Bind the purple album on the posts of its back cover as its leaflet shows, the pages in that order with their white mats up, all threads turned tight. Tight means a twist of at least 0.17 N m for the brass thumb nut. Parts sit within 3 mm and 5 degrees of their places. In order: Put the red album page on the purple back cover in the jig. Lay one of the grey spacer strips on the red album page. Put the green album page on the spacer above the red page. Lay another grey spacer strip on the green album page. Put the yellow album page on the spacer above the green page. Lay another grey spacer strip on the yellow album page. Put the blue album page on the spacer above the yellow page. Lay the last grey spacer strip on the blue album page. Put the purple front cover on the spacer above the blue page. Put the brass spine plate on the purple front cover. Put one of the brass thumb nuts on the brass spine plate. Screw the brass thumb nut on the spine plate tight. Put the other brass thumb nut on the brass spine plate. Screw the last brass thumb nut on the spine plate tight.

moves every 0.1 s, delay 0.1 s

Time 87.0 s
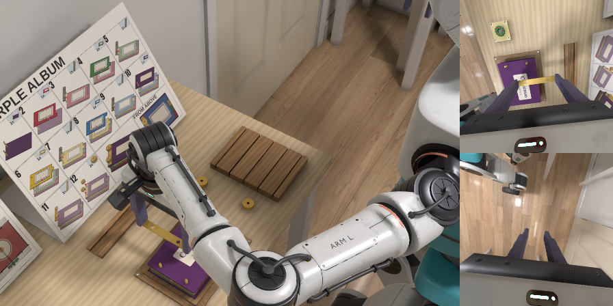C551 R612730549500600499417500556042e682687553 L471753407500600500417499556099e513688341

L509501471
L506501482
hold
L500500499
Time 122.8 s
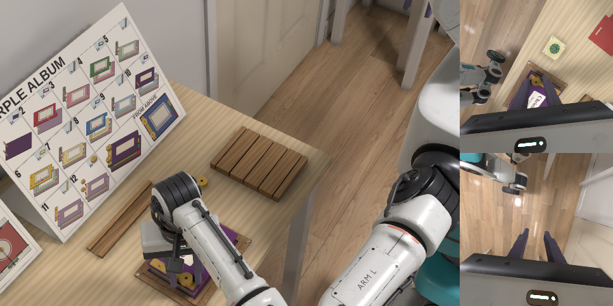C551 R612730549500600500417500556042e682687553 L479759390500600500405500469033e524695330

L500500500500448500500
L500500500500448500500
L500500500500448500500
L500500500500448500500
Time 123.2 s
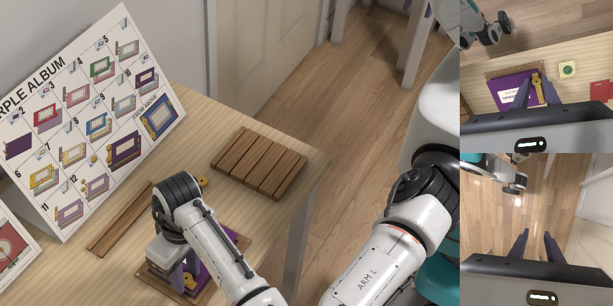C551 R612730549500600500417500556042e682687553 L479759390500600500447500415033e524695330

L500500500500448500500
L500500500500448499500
L500500500501448500500
L500500500500448500500
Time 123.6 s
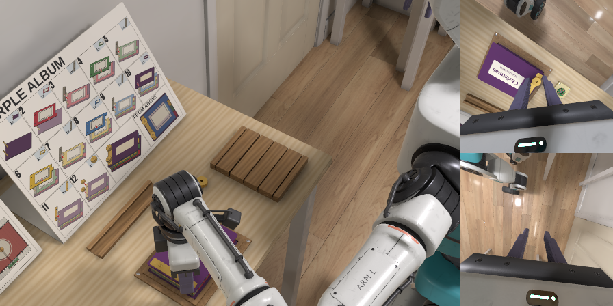C551 R612730549500600500417500556042e682687553 L479759390500600500532500405033e524695330

L500500500500448500500
L500500501500448500500
L500500500500447500500
L500500500500447500500
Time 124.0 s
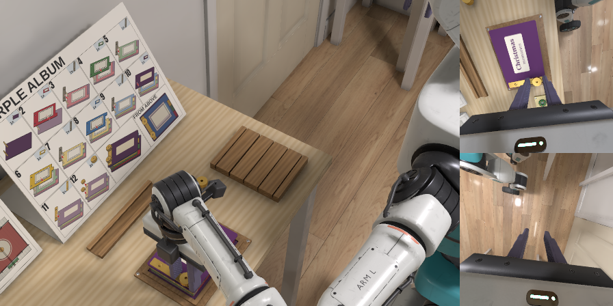C551 R612730549500600500417500556042e682687553 L479759390500600500590500457033e523696330

L500500500500448500500
L500500500500452500500
L500500500500470500500
hold
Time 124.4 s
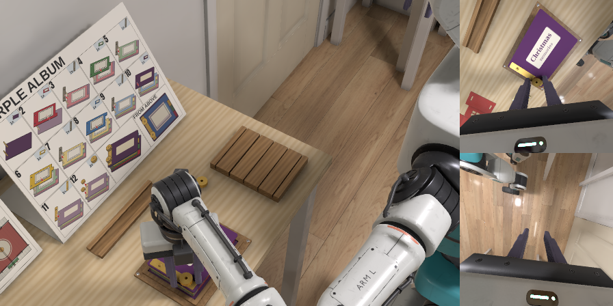C551 R612730549500600500417500556042e682687553 L479759390500600500596500528033e523696330

hold
hold
L500500500500512501481
L500500500500525501500
